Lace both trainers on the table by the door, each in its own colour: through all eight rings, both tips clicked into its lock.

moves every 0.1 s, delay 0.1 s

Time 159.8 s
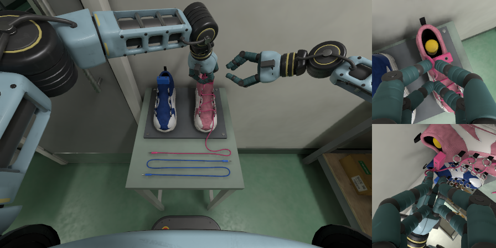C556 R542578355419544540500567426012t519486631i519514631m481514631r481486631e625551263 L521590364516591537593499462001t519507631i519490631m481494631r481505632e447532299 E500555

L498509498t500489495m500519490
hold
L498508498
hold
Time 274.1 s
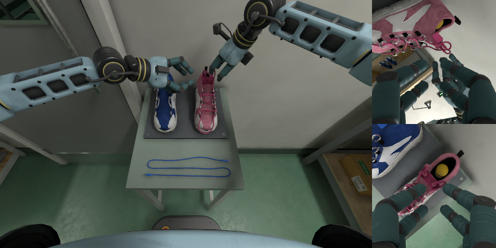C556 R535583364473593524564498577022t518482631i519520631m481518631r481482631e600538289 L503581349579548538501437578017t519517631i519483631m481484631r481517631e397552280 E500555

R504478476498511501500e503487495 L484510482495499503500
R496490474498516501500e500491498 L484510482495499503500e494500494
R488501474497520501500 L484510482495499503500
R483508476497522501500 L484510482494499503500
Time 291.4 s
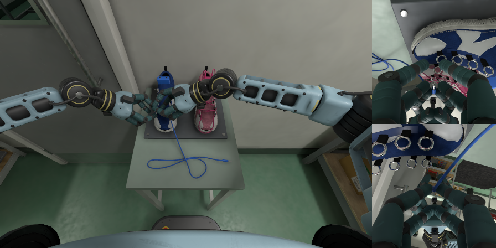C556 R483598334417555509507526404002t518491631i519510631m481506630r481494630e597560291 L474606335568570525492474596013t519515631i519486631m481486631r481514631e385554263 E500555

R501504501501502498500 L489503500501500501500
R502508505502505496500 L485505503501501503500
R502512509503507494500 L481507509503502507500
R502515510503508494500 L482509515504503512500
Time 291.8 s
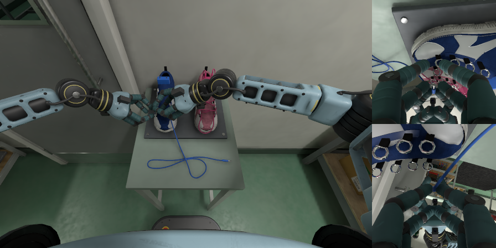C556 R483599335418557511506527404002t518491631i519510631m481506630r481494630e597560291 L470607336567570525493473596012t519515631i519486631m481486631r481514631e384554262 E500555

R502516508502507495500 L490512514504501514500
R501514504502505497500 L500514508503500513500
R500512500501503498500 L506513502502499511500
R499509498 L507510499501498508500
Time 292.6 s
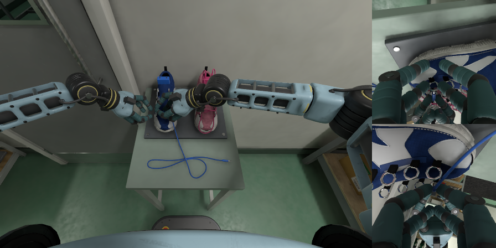C556 R484606339424561520499529404002t518491631i519510631m481506630r481494630e594558293 L468613341551581528499468595012t519515631i519486631m481486631r481514631e387553268 E500555

hold
R500501497500500499500 L501502499500500499500
R499501497500499498500 L502503499500501498500
R496503498 L502505500500501497500
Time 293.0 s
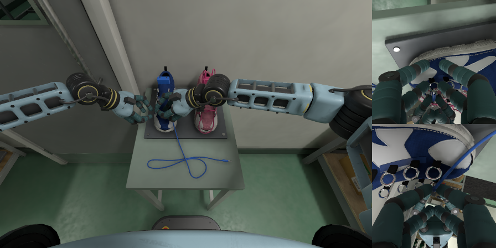C556 R483606339424562519500529404002t518491631i519510631m481506630r481494630e594558293 L468614341552581528500468595012t519515631i519486631m481486631r481514631e387554268 E500555

R492503498 L503505500500501496500
R490504498 L503506500500501496500
R489504498 L503506500500502496500
R491504498 L503505500501502496500
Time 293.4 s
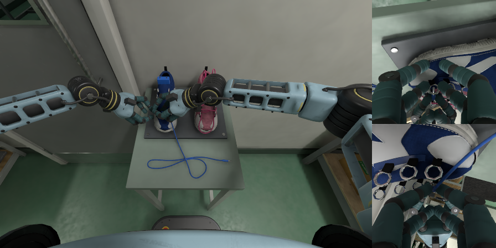C556 R480608339425563519500529404002t518491631i519510631m481506630r481494630e591559294 L468616342556579526500468595012t519515631i519486631m481486631r481514631e388555268 E500555

R493503498 L503504499501501496500
R496502498
L501501498500500499500
hold
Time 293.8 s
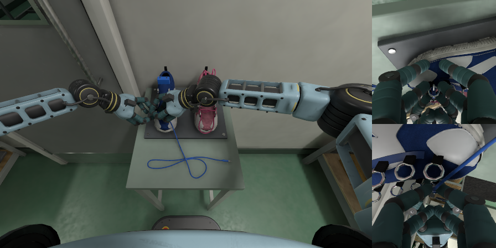C556 R478608339425563519500529404002t518491631i519510631m481506630r481494630e589559295 L469617342559576526500468595012t519515631i519486631m481486631r481514631e388556268 E500555

hold
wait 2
L502501498t500495500i500506500m500505500r500496500
hold
Lt500495500i500506500r500496500
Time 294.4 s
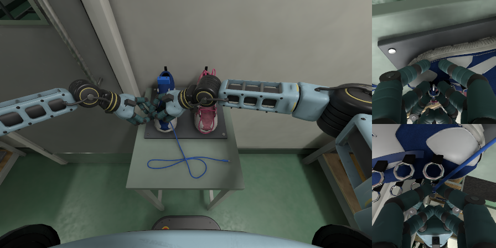C556 R478608339424563519500529404002t518491631i519510631m481506630r481494630e589559295 L469617342559576526500468595005t519511631i519490631m481489631r481512631e388556268 E500555

Lt500495500i500506500m500505500r500496500
Lt500495500m500505500r500496500
Lt500495500m500505500r500496500
Lt500498499i500504498m500503499r500498499
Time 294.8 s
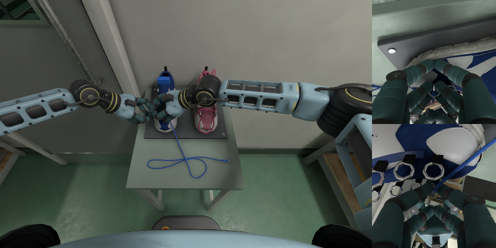C556 R478608339424563519500529404002t519491631i519510631m481506630r481494630e589559295 L469617342559576526500468595000t519507632i519493632m481492632r481509631e388556268 E500555

Lt500497498i500506497m500505498r500496498
Lm500504497
Ri500489495
Rt500504498i500493497m500496498r500504498 Lr500496498
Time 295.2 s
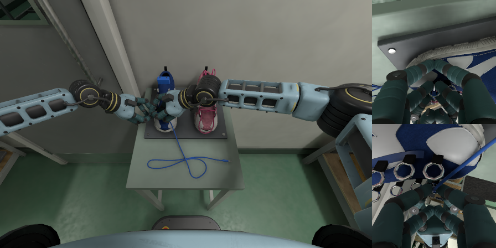C556 R478608339424563519500529404002t518491631i519510631m481506630r481494630e589559295 L469617342559576526500468595000t519507631i519494631m481492631r481509631e388556268 E500555

Rt500498500i500500499m500504500r500497500 Lm500504498
Rt500494500i500505500m500508501r500492501
Rt500494500i500505500m500508501r500492501
Ri500505500
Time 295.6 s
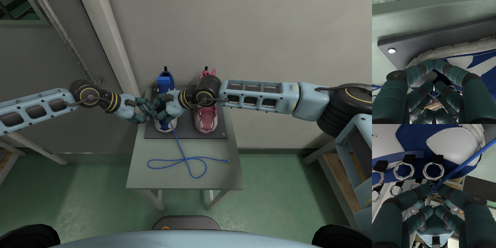C556 R478608339424563519500529404010t519486631i519513631m481512631r481488631e589559295 L469617342559576526500468595000t519507631i519494631m481492631r481509631e388556268 E500555

Lt500498499
Ri500501500
hold
Rt500501500
Li500504498
R500499497
R500497496
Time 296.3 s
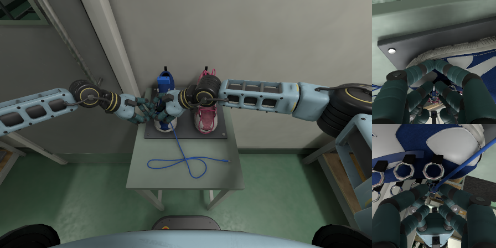C556 R478608339424563519500529404014t519485631i519515631m481515631r481485631e589559295 L469617342559576526500468595000t519507631i519494631m481492631r481509631e388556268 E500555

R499495496 L498501498
R499494496 L495502499
R499493495 L491504500t500498499
R499493495e494497503 L488504500501500502500
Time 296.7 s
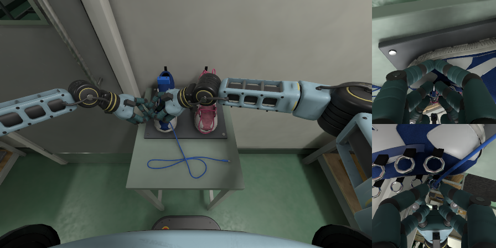C556 R478606339424563519500529404014t519485631i519515631m481515631r481485631e589558295 L468617342559576526500468595000t519507631i519494631m481492631r481509631e387556267 E500555

R499492496e494497503 L487499499504499507500e502496504
R499492496499501499500 L488492497508497512500e500491502
R499493496497501497500 L490487496511496516500e501489503
R500494497496502495500 L492485495512496517500t500498499e502491504
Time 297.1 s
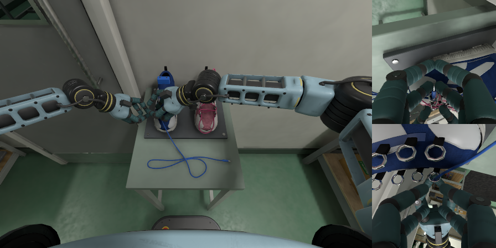C556 R477604338425564519500528404014t519485631i519515631m481515631r481485631e588555296 L463616342549580534501461592000t519507631i519494631m481492631r481509631e386553265 E500555

R500496499495502493500 L494484496512496518500e503491507
R501498500494502493500 L495484496512496518500
R501498501494502493500 L496483497513497518500
R502498501494502493500 L497483496513497518500
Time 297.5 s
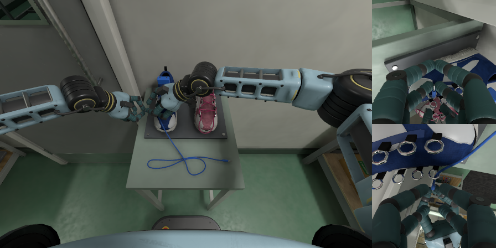C556 R477602339431571515500521402014t519485631i519515631m481515631r481485631e585552297 L460610342530583548507448585000t519507631i519494631m481492631r481509631e385550265 E500555

R501498501494502493500 L498483497513498518500i500503498
R501499500494502493500 L499484497514499518500
R501499500494502493500 L500484497514500517500
R501499501495502492500 L501484497514500517500
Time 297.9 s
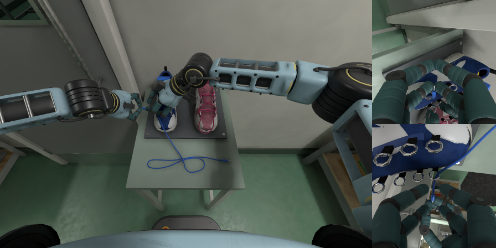C556 R477602340438577511499514401014t519485631i519515631m481515631r481485631e581550299 L459604341512578561519438576000t519507631i519494631m481492631r481509631e387549267 E500555

R501499501495502492500 L502484497514500517500
R501499500494502493500 L502484496513501517500
R502499500495502494500 L502486497512501515500
R501499500496501495500 L502489497510501513500
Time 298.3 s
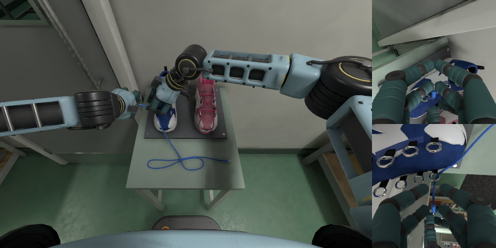C556 R478602341445583507498507400014t519485631i519515631m481515631r481485631e576547300 L459598341498568573532431565000t519507631i519494631m481492631r481509631e389549271 E500555

R498500499 L502493498
R495502498 L501497498503500504500
R494503498
R493503498
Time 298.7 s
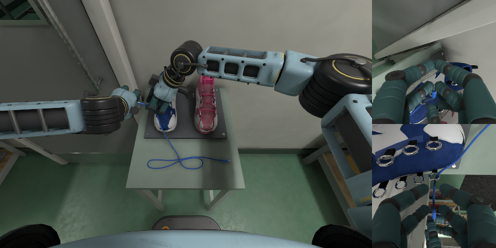C556 R476602341447585505498505400014t519485631i519515631m481515631r481485631e573547300 L459596341493564577537430561000t519507631i519494631m481492631r481509631e391548273 E500555

R494502499
R495502499500501500500
hold
hold
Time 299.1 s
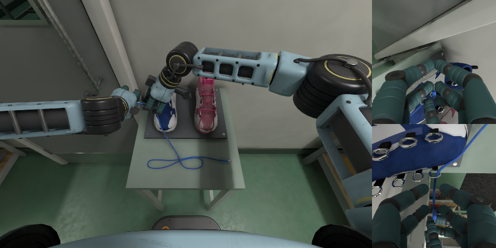C556 R474603341447585505497505400014t519485631i519515631m481515631r481485631e571548300 L459596341493564577537430561000t519507631i519494631m481492631r481509631e391548273 E500555

hold
R501500497
hold
Rt500505500i500494500m500494500r500506500
hold
Rt500505500i500494500m500494500r500506500
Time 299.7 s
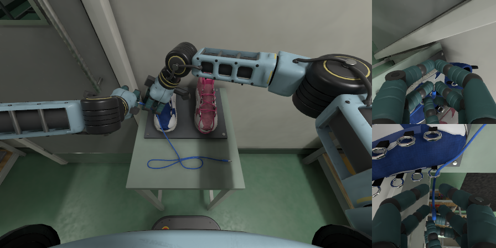C556 R474603341447585506497505400007t519489631i519512631m481511631r481489632e571547300 L459596341493564577537430561000t519507631i519494631m481492631r481509631e391548273 E500555

Rt500505500i500494500m500494500r500506500
Rt500505500i500494500m500499499r500501499
Rt500503500i500497500m500497499r500503499
Rt500502498i500495497m500492496r500508496
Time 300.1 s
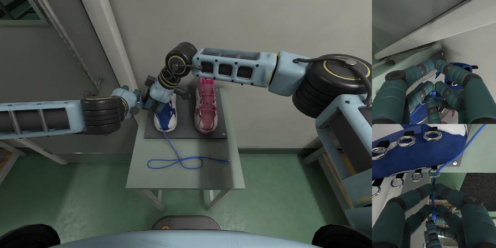C556 R474603341447585506497505400000t518493631i519507632m481510632r481490632e571547300 L459596341493564577537430561000t519507631i519494631m481492631r481509631e391548273 E500555

Ri500496497m500492497r500508497
R501499497t500503498i500495497m500491497r500509497
Rt500506498i500491496m500487495r500513495
Rr500514495
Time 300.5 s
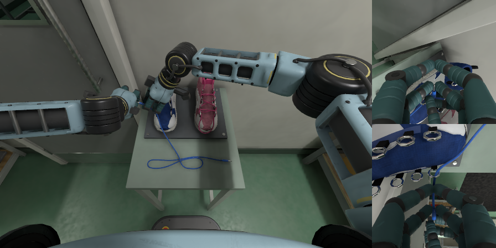C556 R474603341447585506497505400000t518494630i519506630m481509632r481491632e571547300 L459596341493564577537430561000t519507631i519494631m481492631r481509631e391548273 E500555

Ri500491496
Li500504498
Rm500487494r500513494
hold
Lt500501499i500500499m500502499r500498499
Lt500505500i500495500m500497500r500502500
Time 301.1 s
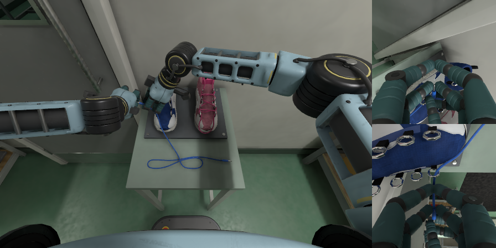C556 R474602341447585506497505400000t518494630i519506630m481509632r481491632e571547300 L459596341493564577537430561000t519508631i519494630m481492631r481509631e391548273 E500555

Lt500508500i500491500m500494500r500505500
Li500492501r500505501
hold
Lt500501500r500502500
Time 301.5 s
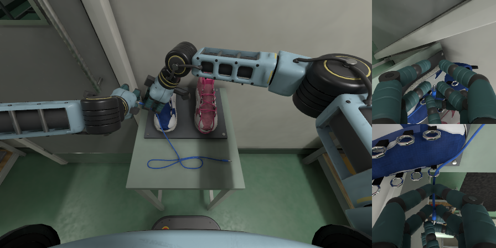C556 R474602341447585506497505400000t518494630i519506630m481509632r481491632e571547300 L459596341493564577537430561013t519515631i519486631m481487631r481514631e391548273 E500555

Lr500501500
L501500498
L499497496t500499500i500501500
L496494493499500499500
L488492487497501496500
R501499498 L479492482494502491500
